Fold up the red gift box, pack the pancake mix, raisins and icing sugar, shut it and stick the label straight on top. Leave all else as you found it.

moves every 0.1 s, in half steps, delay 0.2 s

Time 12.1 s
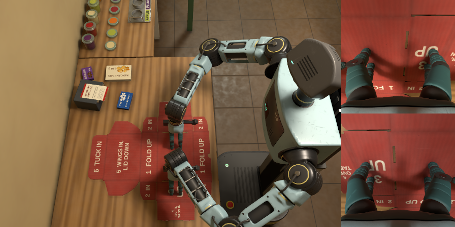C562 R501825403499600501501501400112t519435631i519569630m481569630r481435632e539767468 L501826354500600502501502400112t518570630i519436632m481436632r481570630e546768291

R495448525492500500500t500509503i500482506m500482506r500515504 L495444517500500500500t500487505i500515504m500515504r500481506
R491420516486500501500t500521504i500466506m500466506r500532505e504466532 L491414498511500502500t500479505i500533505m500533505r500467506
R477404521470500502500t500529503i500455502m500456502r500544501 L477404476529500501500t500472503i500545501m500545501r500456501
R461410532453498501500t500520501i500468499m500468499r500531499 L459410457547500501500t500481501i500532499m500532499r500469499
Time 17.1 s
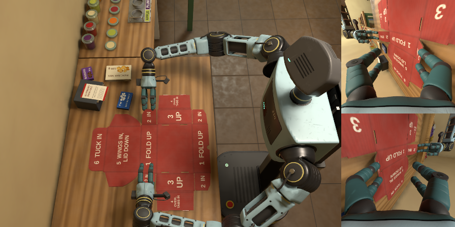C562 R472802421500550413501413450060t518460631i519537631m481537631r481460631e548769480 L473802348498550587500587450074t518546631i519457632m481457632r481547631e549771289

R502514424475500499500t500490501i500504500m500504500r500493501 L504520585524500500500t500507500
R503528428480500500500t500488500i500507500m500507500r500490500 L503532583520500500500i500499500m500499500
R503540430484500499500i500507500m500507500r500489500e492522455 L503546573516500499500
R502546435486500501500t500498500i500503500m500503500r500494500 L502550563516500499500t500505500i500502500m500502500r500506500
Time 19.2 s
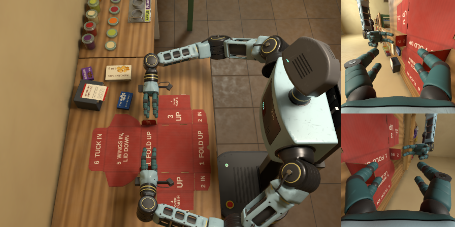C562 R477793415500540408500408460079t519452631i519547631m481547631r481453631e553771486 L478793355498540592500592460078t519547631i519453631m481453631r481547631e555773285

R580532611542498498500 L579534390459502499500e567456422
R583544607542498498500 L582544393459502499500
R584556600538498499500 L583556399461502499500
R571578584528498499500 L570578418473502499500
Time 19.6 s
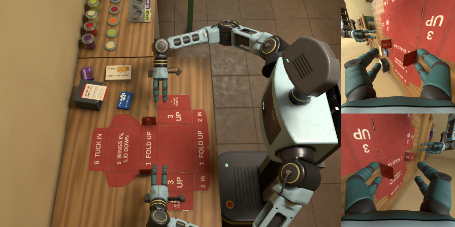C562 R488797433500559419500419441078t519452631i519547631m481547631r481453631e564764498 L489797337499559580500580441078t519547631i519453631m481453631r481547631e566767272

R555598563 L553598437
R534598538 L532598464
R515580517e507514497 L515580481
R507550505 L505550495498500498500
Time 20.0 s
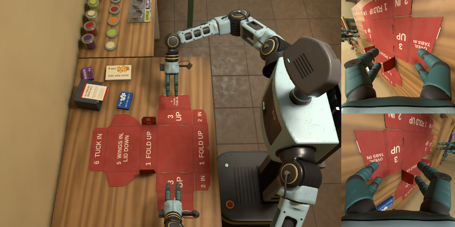C562 R499810446500570429500429430078t519452631i519547631m481547631r481453631e573762503 L500810324499570571500571430078t519547631i519453631m481453631r481547631e574764267

R504524499
R503508493 L503508507498500500500
R503504485 L503502514
R502504479t500499500 L502502520t500501500
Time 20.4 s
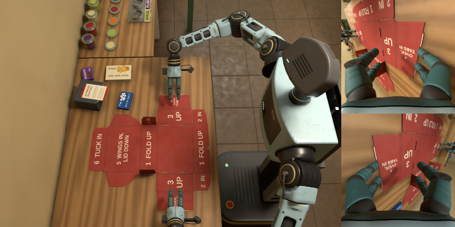C562 R500817447501571429500429429077t519454631i519547631m481547631r481454631e573763503 L501818323500571571501571429077t519546631i519453631m481453631r481546631e575766267

R502502479498500500500r500498500 L500500520502500500500
R501490484492500500500t500498500 L501488516508500500500t500502500
R502476487484500501500r500499500 L501476514516500499500
R500466490478500500500 L502466510522500500500t499499500
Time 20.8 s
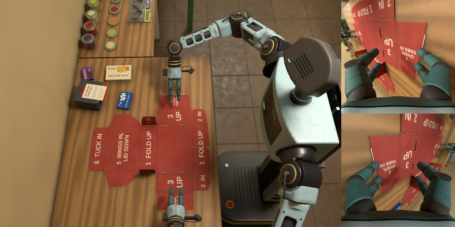C562 R500817446501571430500430428078t519453631i519547631m481547631r481453631e572763503 L501818325500571570500570429078t519547631i519453631m481453631r481548631e574766268

R502456489474500501500t499503500r500503500 L502456510526500499500r500496501
R503448485469500500500t499506501r500506501 L505448515531500500500t499494501r500493501
R504444477465500500500t499509501r500509501 L504444524535500500500t500492501r500491501
R502446467462500501500t500511501r500511501 L504446532539500501500t500490501r500489501
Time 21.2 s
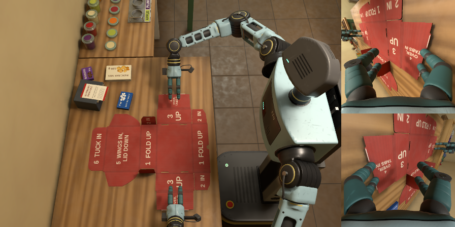C562 R500812445500565424500424435085t519446630i519547631m481547631r481446630e574763503 L500812326499565576501576436084t518554630i519453631m481453631r481554630e575766267

R501452463460500501500t500510502i500504500m500504500r500509502 L503452536540502499500t500492502i500496500m500496500r500491502
R503464483465500500500t500510502r500509502 L503464516533502500500t500491502r500490502
R501476506t500509502r500508502 L502478491t500492502i500497500m500497500r500490502
R501488516 L503488483516500499500r500494502
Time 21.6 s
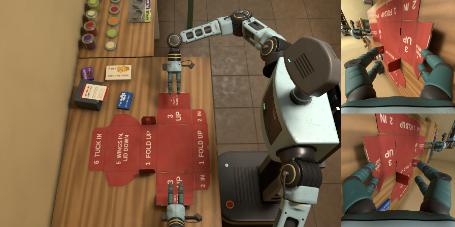C562 R500802443500552415500415448084t518448630i519548631m481548631r481449630e574763503 L501802328499552585500585448084t518551630i519452631m481452631r481552630e576767267

R503490516t500500501r500500501 Lt500500501r500498501
Rt500496500r500496500 L504492491t500504500r500504500
Rt500495500 Lt500505499r500505499
Rt500496499r500496499 Lr500505499
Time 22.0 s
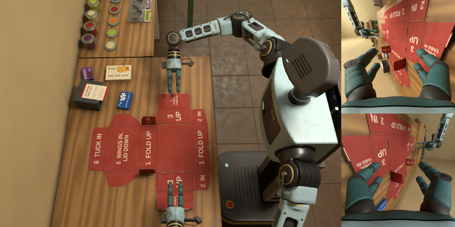C562 R500800444500545411500411455080t518454632i519550631m481550631r481454632e575764504 L501801326500545589500589455080t518546632i519450631m481450631r481545632e577767267

hold
hold
hold
R504498499
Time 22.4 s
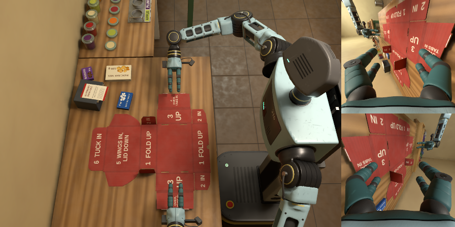C562 R500800445500545410500410455085t518450631i519550631m481550631r481450631e575764504 L500800326500545589500589455084t518550631i519450631m481450631r481550631e576767267

hold
hold
hold
R548496497r500501500 L549496503e536464473
R590492493504500499500t500501500i500499500 L593492509496500501500t500498500i500502500m500502500r500498500e568428453
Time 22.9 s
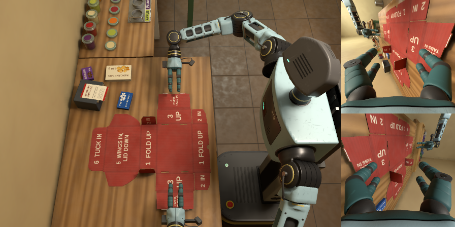C562 R500800445500545410500410455085t518449631i519550631m481550631r481449631e575764504 L501800326500545589500590455085t518551631i519450631m481450631r481550631e576767267

R615496474516500499500t500505501i500494501m500494501r500507501 L619496527484500499500t500499500i500501500m500501500r500499500
R614504456529498501500t500502500i500498500m500498500r500502500 L617504547471500499500t500499500i500501500m500501500r500499500
R598520437538496499500t500505500i500492500m500492500r500509500 L600520567463500499500t500499500i500501500m500501500r500499500
R582538430540496499500t500500499i500500499m500499499r500500499 L583536576459500499500
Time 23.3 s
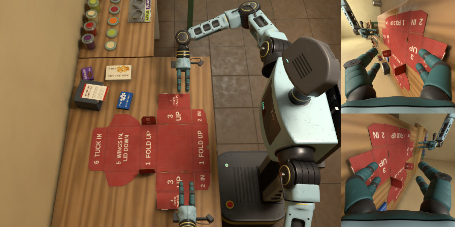C562 R512800443500549413500413451080t518452631i519548632m481548632r481452631e583756509 L513800328499549587500587451083t518549631i519451631m481451631r481549631e585758261

R563560433536498499500t500505500i500494500m500494500r500507500 L565562573463500499500t500494501i500508501m500508501r500492501
R548578442531498500500t500499500i500502500m500502500r500497500 L548580562470500502500t500499500i500501500m500501500r500499500
R529580460i500502500 L530580541480500502500t500494500i500508500m500508500r500492500
R516568477 L517568523t500501500i500498500m500498500r500502500
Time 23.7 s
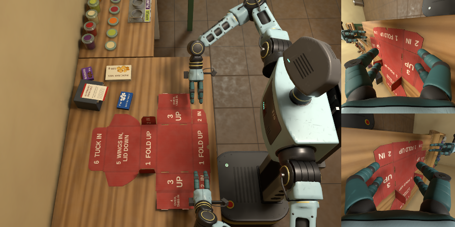C562 R525807433501566425500425434072t518455631i519544631m481544631r481457631e587747511 L525807339499566575501575434076t518546631i519454631m481454631r481546631e588749258

R506544491504500501500 L508544511
R503522495
R502508491 L504508509
R503504485 L503504514
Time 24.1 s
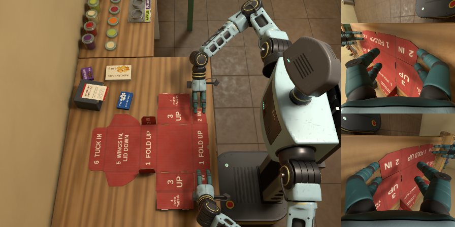C562 R527818429501571429501429429076t518454631i519546631m481546632r481454631e586754510 L528818343499571570501570429076t518546631i519454632m481454632r481546632e588757261

R502504479 L502502520r500502499
R502500479t500498500r500498500 L502500520504500499500t501502499
R501488486490500500500r500497500 L501488516510500500500
R500474490482500499500t500498500 L502474510518500499500t500502500r500501500
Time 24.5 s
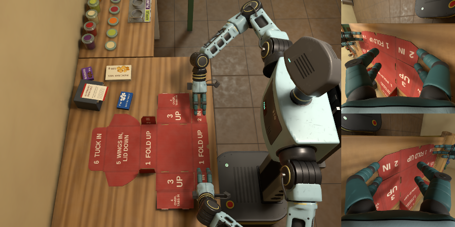C562 R527818427501572430501430428077t518454631i519546631m481546632r481454631e586756509 L528818345499572570501570428077t518547631i519453632m481453632r481547631e587759261

R500462492476500500500 L501462508524500500500
R500454492472500501500t501502501 L501454508527500501500t500498501r500497501
R503444485467500500500t500506501i500495500m500495500r500508501 L503444516533500500500t500493501i500504500m500504500r500491501
R503438475459500499500t500511501i500491500m500491500r500514501e503486504 L503438526541500501500t500489501i500508500m500508500r500485501
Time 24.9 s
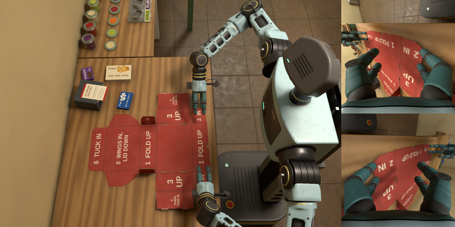C562 R527813426501565424501424435084t518447630i519546631m481546631r481447630e587754510 L528813346499565576501576435084t519553630i519453632m481453632r481553630e588757260

R503440461455500498500i500491500m500491500r500516501e500506498 L503440540547500499500t500487501i500509500m500509500r500483501
R502450447451500499500t500514502i500492500m500492500r500518502e499530492 L504450554549500501500t500486502i500508500m500508500r500482502
R503470428453500499500t500515502i500493500m500493500r500519502e493556485 L503472573547502499500t500486502i500508500m500508500r500481502
R503494416459500499500t500508501i500494500m500494500r500514501 L501492583540502499500t500493501i500507500m500507500r500488501
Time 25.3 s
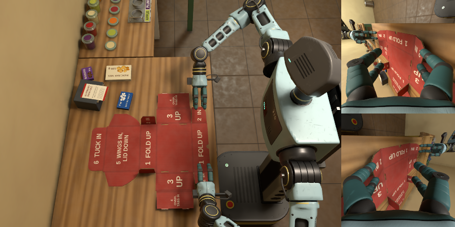C562 R527802423501551414501414449067t518455630i519538631m481538632r481455630e587750511 L528802349498551586500586449066t519544630i519461632m481461632r481544630e589754260

R503510416469500500500t500499500i500495499m500495499 L501508581530500498500t500501500i500507499m500507499r500495500
R503520420478500500500t500492500i500501500m500501500r500496500 L502518577522500500500t500508501i500500499m500500499r500504501
R503530426482500499500t500488501i500505500m500505500r500491501 L501530573518500501500t500511501i500495500m500495500r500508501e487572541
R502540433484500499500t500488501i500508501m500508501r500488501 L503542569516500501500t500513501i500492501m500492501r500511501
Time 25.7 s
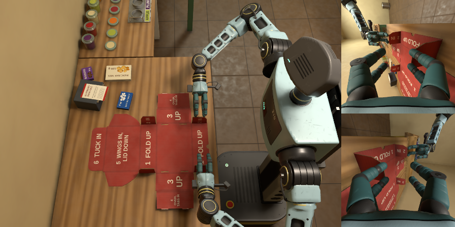C562 R528802410502535406501406465047t518469631i519532631m481532631r481471631e585762507 L528802362499535594500594465046t518530631i519468631m481468631r481530631e588768265

R502550443486500501500t500498500i500505500m500505500r500493500 L503550558514500501500i500492500m500492500r500510500
R503558453490500500500t500492500i500511500m500511500r500489500 L503556548510500500500t500507500i500490500m500490500r500510500
R504544469t501491499m500509499r500491499 L504544530t500508499i500492499m500492499r500508499
Rt501491499 Li500494500
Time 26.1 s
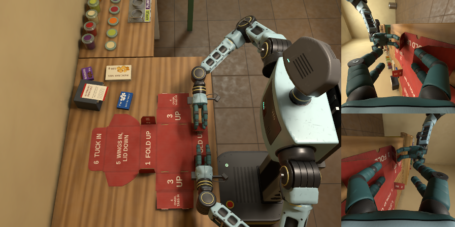C562 R527809401502527404500404473066t518459631i519540632m481540632r481460632e583774501 L528809371499527596500596473068t518543632i519459631m481459631r481541632e587778272

Rt501494499 Lt501505499m500497500
Rm500501500r500499500
Rt500497500 Lr500501500
Rt500498500
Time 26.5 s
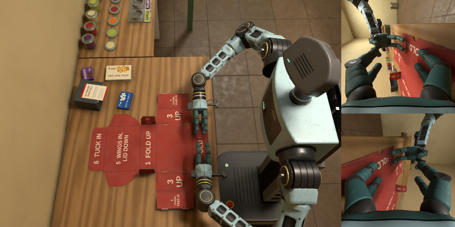C562 R528812399502526404500404474079t519452631i519547631m481547631r481453631e583776499 L528812373499526596500596474079t519548631i519453631m481453631r481547631e587781274

Lt500501500
R500502500
Rt499498500
R500500498498502502500
Rt499498500 Lt499500500
hold
R500500500500500500500
hold
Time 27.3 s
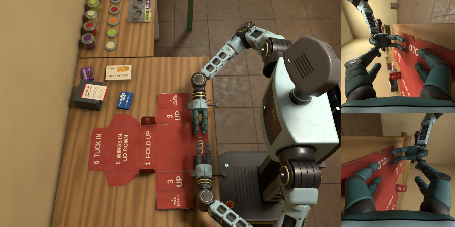C562 R528812399501526403500403474079t518452631i519547631m481547631r481453631e583776499 L528812373499526596500596474079t518548631i519453631m481453631r481547631e587781274

Lt500499501
Rt500501500i500499500m500498500r500502500 L502498500t500501501i500499500m500499500r500501500
R503482504t500504500i500495500m500494500r500507500 L500464490
R502458512t500513500i500481499m500480499r500520499 L500418476t500503500i500497500m500497500r500503500
R503438518t500520498i500470496m500470496r500530496 L485392472490498502500t501504499i500496500m500496500r500504500
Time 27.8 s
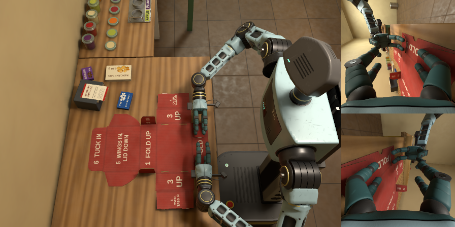C562 R527812399501526403500403474078t518453631i519547631m481546631r481454631e583776499 L528812373499526596500596474079t518548632i519453631m481453631r481547631e587780273

R504432520t500527495i500462490m500462490r500537490 L463396478478500500500t501504499i500496500m500496500r500504500
R506434519t500501500i500503500m500504500r500496500 L446424496457500500500t500503500i500496500m500496500r500504500
R508438521502500498500t500496502i500510503m500511503r500489503 L432456509439500499500t500502500r500503500
R519446523505498495500t500491502i500517504m500517504r500483504 L430480517425498500500t500503500i500496500m500496500r500504500
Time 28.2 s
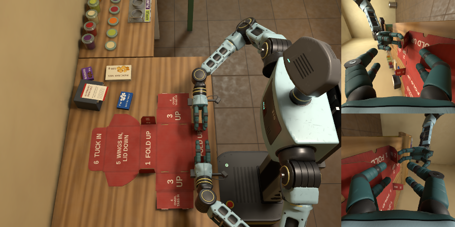C562 R528803401501526404500404474022t518477629i519515627m481514627r481486626e584770503 L525797370499533594500594467087t519552631i519449631m481449631r481551631e581772268

R533456524510498490500t500501501i500504502m500504502r500496502 L429492521417498501500
R545470524515496485500 L429500521415496502500t500504500i500496500m500496500r500504500
R555484524517496483500i500498500m500498500 L433508523413496504500t500502500
R559496522517496483500t500503500i500497500m500498500r500502500 L441522523413496504500t500503500i500496500m500496500r500504500
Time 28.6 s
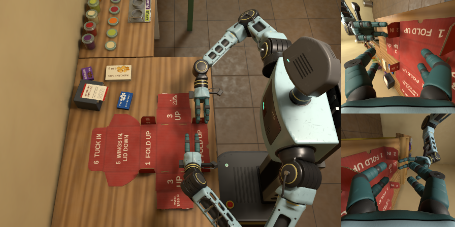C562 R530796404502529404498404471044t518469631i519530631m481529631r481471631e585764506 L515795372501562578501578438093t519555631i519446632m481446631r481554631e567770273

R561506521517496483500t500508498i500488497m500488497r500512497 L452534525413498504500t500502500
R558516518517496481500t500506500i500494500m500495500r500505500 L468548524413498502500t500504500i500496500m500496500r500504500
R552526517519494480500t500505500i500495500m500494500r500506500 L480558522413498502500
R543538512519496480500t500503501i500497501m500497501r500503501 L492584520431498503500t500506500i500493500m500493500r500507500e447484610
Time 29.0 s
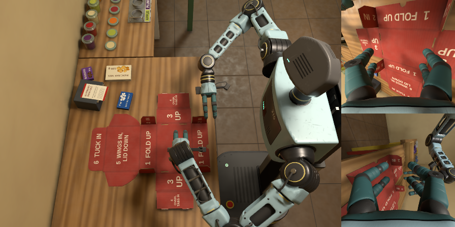C562 R540795409507539408489409460031t518476630i519523630m481523630r481477630e588750511 L504799375500593536501536407102t519559631i519441631m481441631r481559631e542765295

R530548507519496482500t500505500i500494500m500494500r500506500 L497612519458500502500
R518556501521496484500t500505500i500495500m500496500r500504500 L503618514r500504500
R507558497521496484500t500505500i500495500m500496500r500504500 L505600505
R503560493518498486500t500505500i500495500m500496500r500504500 L506572501
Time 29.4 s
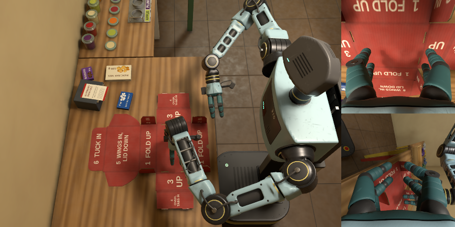C562 R546800411513546412481414452022t518481631i519519631m481519631r481481631e589749511 L502811378500600502502502400112t519565631i519435631m481435631r481565631e535763307

R499562494t500505500i500495500m500496500r500504500 L506550499
R501550496t500505500i500495500m500496500r500504500 L504536499
R502530498t500505500i500495500m500496500r500504500 L502528500
Rt500505500i500495500m500496500r500504500 Li500501500m500501500
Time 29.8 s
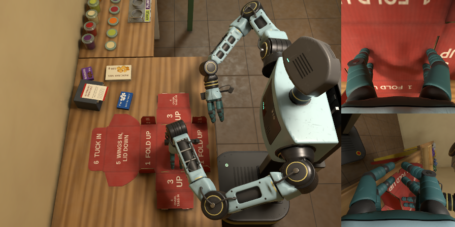C562 R546810411518553417475421444010t518487631i519513631m481514631r481486631e587758509 L502825379500600500501500400112t519566631i519433631m481433631r481566631e537767310

Rt500505500i500495500m500496500r500504500 L502522500
Rt500504500i500495500m500496500r500504500
Rm500496500r500504500 Lm500501500r500498501
Rm500496500r500504500
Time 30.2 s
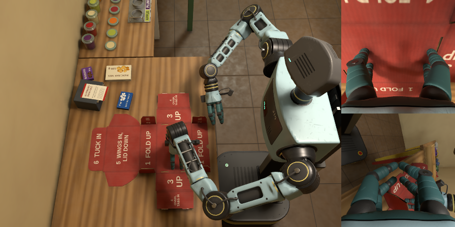C562 R547814410518553417475421444000t518493631i519508631m481509631r481491631e587761508 L502826379500600501501501400112t519567630i519433631m481434631r481567631e537768310

Rt500504498i500494497m500497498r500503498 Li500501500
Rt500506498i500493497m500496498r500504498 Lt499498501r500497501
Ri500493497m500496498r500504498 Li500502500
R496500499 Li500502501
Ri500493497 Lt500497502r500496502
Rt500504498
Ri500494497 Lm500501501r500495502
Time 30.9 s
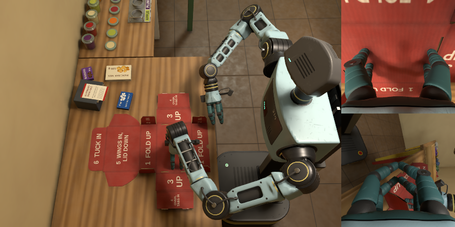C562 R547814410518553417475421444000t518495632i519507632m481507630r481493630e587761508 L502826379500600501501501400112t518567630i519434630m481434631r481568630e537768310

R498498498
Rt500503498 Lt500496501
hold
R490496500i500494497 Li500502502r500495502
R468486502e483504495 Lm500502501
